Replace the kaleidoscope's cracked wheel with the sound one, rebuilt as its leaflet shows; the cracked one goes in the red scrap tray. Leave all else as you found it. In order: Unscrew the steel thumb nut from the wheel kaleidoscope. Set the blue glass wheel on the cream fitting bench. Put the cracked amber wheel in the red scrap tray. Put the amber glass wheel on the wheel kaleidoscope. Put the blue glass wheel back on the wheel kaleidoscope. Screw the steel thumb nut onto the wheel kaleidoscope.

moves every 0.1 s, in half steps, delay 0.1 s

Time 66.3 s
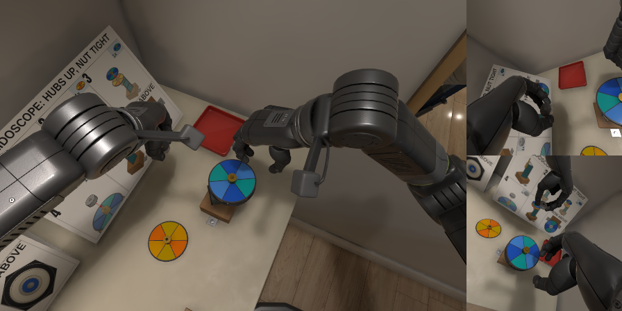C561 R506613309500600500414500550037t515521625i523573625m506573625r490540566l479539560e587614297 L463613318500600500484500401018t515469624i523436625m506437625r490457556l478458551e417562227

R450518490500498500500 L455498511500572500500
R472526495 L460498512502574500500e500562515
R489528497 L461498510502574500500
R500522498 L465500507500564500500
L477496506500546500500
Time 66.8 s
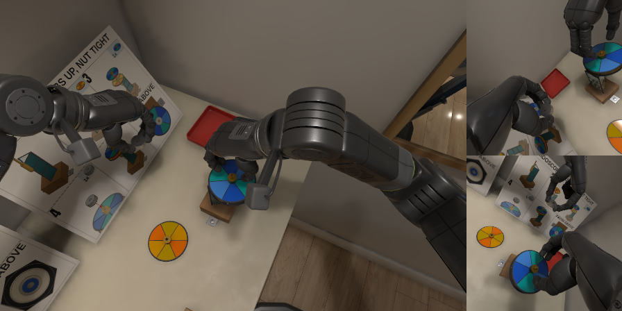C561 R498619308501600500413501550038t515521625i523574625m506573625r490540566l479539560e582617296 L452613321500600500429500430018t515469624i523436625m506437625r490457556l478458551e417575231

L488496503500526500500
L496496499500512502500
hold
hold
hold
hold
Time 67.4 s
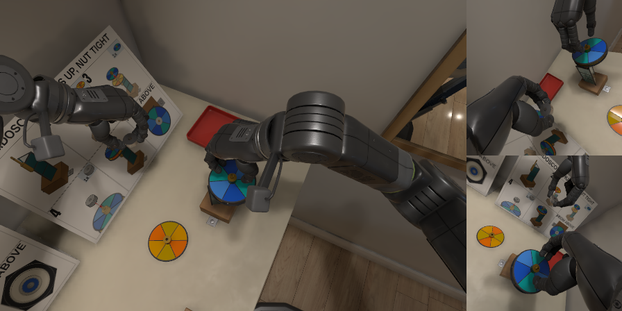C561 R498619308500600500413500550038t515521625i523574625m506573625r490540566l479539560e582617295 L450613321500600500421500439018t515469624i523436625m506437625r490457556l478458551e419576233

L504498499
R504498499 L504498501
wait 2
R502498500
hold
R502500500t500504500i500498500m500497500
R501512498t500506500i500496500m500495500
